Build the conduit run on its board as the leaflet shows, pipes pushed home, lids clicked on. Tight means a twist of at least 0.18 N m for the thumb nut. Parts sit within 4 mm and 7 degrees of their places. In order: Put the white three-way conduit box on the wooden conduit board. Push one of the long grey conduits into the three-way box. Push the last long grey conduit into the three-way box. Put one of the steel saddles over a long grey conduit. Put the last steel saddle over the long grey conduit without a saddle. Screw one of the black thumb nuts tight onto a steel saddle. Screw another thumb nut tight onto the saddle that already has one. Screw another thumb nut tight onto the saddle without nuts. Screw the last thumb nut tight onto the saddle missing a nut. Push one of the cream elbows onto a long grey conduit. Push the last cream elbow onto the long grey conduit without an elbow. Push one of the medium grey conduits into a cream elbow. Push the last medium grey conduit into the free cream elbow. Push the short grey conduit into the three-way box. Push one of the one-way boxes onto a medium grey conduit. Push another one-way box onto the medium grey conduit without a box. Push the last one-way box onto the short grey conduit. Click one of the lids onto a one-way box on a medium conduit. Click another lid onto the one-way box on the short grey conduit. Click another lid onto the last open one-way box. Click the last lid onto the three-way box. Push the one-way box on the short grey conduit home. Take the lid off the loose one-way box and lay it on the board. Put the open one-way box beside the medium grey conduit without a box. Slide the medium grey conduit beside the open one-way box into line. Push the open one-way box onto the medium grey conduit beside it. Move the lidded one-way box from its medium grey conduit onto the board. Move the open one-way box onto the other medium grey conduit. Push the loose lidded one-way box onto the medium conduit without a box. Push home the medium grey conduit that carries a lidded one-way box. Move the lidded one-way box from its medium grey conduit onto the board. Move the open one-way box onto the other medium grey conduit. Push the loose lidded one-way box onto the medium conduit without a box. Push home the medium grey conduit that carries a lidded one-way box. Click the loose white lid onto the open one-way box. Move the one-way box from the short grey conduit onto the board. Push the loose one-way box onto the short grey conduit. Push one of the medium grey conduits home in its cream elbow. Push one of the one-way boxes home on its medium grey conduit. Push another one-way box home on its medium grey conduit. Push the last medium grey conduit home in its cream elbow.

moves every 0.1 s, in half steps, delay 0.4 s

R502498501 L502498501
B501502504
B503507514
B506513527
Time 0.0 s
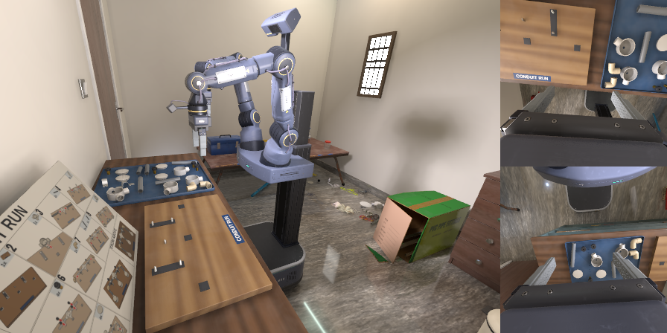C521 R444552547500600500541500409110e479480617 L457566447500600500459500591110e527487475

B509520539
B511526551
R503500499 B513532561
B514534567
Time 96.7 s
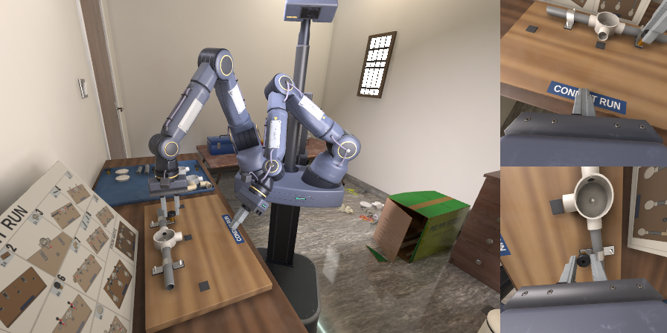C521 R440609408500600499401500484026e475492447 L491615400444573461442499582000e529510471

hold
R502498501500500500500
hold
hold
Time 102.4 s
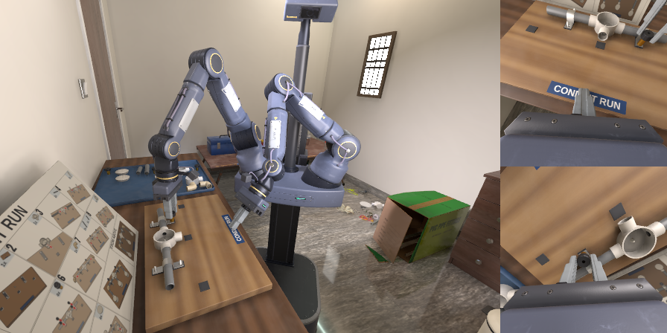C521 R440610408500600500462500408026e467492452 L491615400444573461442499582000e529510471

R502498501500608500500
R502498501500604500510
R502498501502572501508
R502498501502542501500
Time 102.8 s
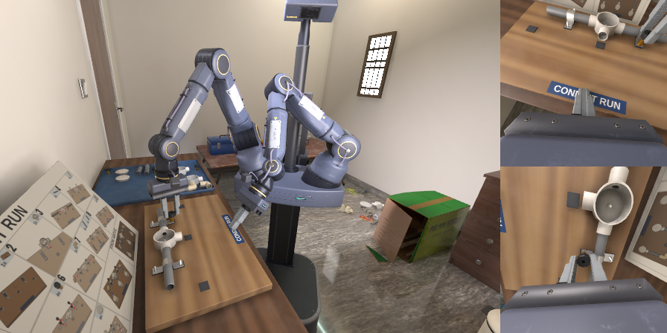C521 R440610408500600499407500464026e473492448 L491615400444573461442499582000e529510471

R502498501500516500500
hold
R502500501500500500500
hold
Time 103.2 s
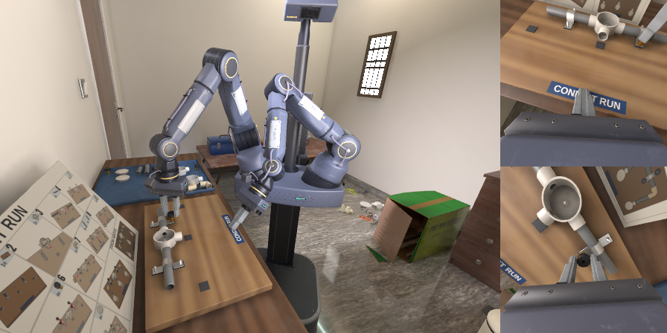C521 R440610408500600500402500520036e479493444 L491615400444573461442499582000e529510471

hold
hold
R504498502500454500500
R504498502500410500500
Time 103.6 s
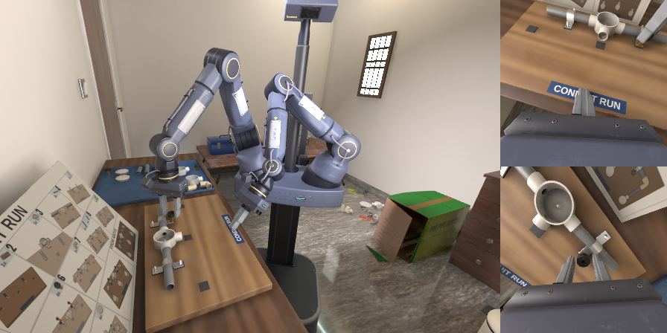C521 R440610408500600500402500522034e479493444 L491615400444573461442499582000e529510471

R501498503500394500500e461496526
R502498501500392500500
R500498500499392502500
R503498499500392500500
R504500502500392500500
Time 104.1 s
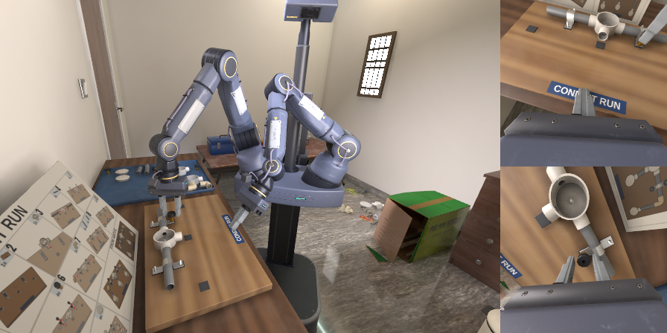C521 R440610408500600500402500479034e474492447 L491615400444573461442499582000e529510471

R502500501500394500500
R502498501500390500500
R502498501500392500500
R502498501500392500500
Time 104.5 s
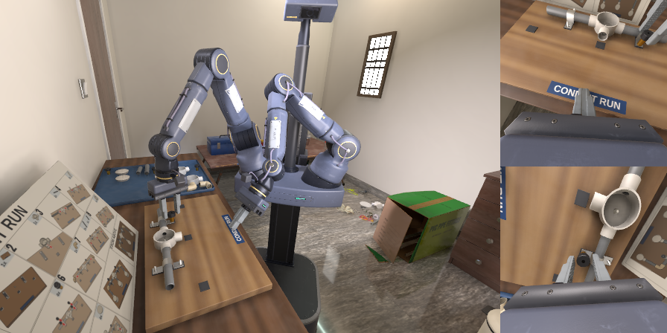C521 R440610408500600500448500415034e467492452 L491615400444573461442499582000e529510471

R502498501500392500500
R502498501500390500500
R502500501500394500500
R502500501500392500500
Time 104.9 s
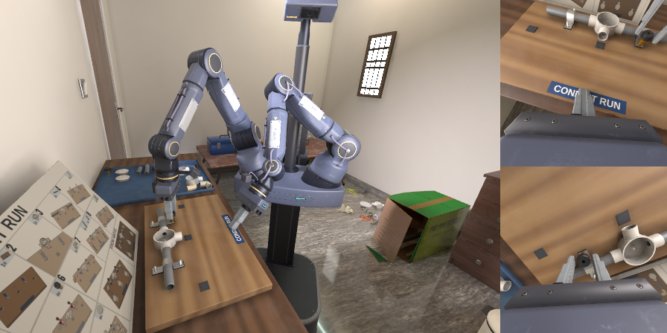C521 R440610408500600500535500406034e462493456 L491615400444573461442499582000e529510471

R502498501500392500500
R502498501500392500500
R503498499499392502500
R502498501499394502500
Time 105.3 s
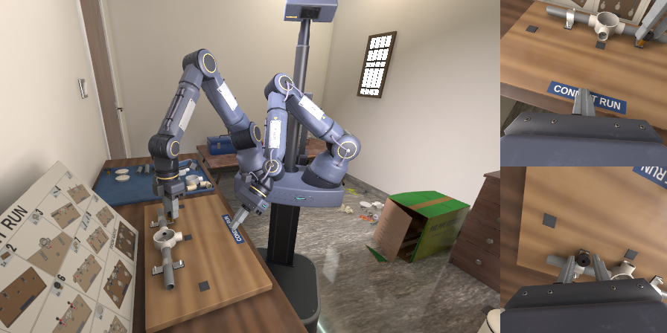C521 R440610408500600500592500462034e457494459 L491615400444573461442499582000e529510471

R504498502500394500500
R504500502502392501500
R502500501500394500500
R502498501500392500500
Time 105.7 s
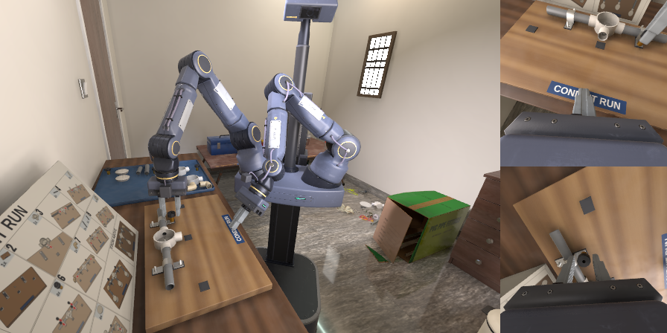C521 R440609408500600499595501531034e453496462 L491615400444573461442499582000e529510471

R502498501500394500500
R503500499500394500500
R503500499500396500489e476514514
R502498501499426502500
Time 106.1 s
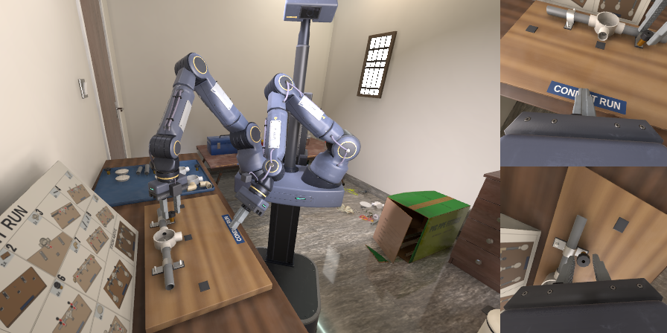C521 R440609408500600500533500594034e448498465 L491615400444573461442499582000e529510471

R502498501499466502500
R502498501500526500500
R502500501500578500500
R502500501500604500500
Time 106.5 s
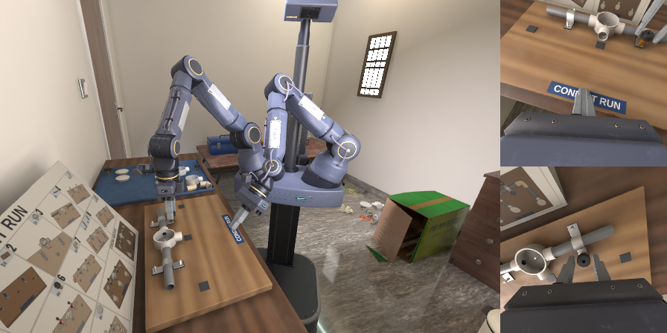C521 R440610408500600500464500593031e444500467 L491615400444573461442499582000e529510471

R502500501500606500495
R502500501500608500500
R502500501500604500500
R502500501500604500500
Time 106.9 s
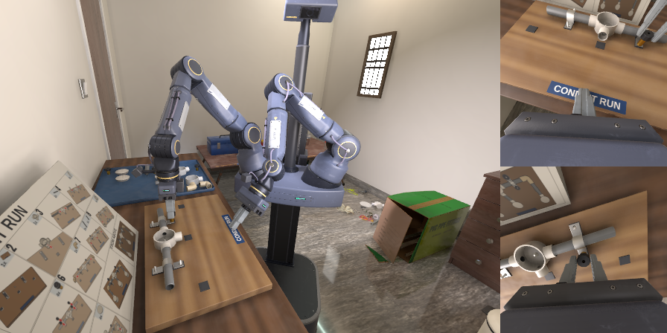C521 R440609408499600499497500600026e447499466 L491615400444573461442499582000e529510471

R502500501500606500500
R502500501500606500500
R502500501500604500500
R502500501500608500500
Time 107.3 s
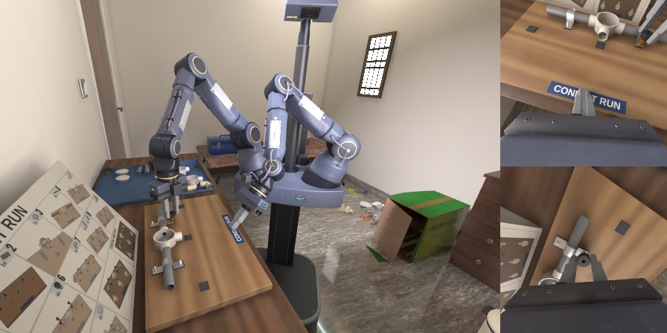C521 R440610408499600500577501564026e451497463 L491615400444573461442499582000e529510471

R502500501500608500500
R502500501500606500500
R502500501500606500500
R502500501500606500500
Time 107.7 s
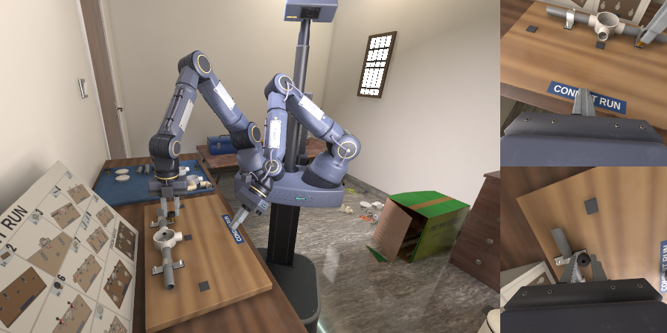C521 R440610408500600500600500490026e455495460 L491615400444573461442499582000e529510471

R502500501500604500500
R502500501500606500500e516496488
R502500501500606500500
R502500501500606500500
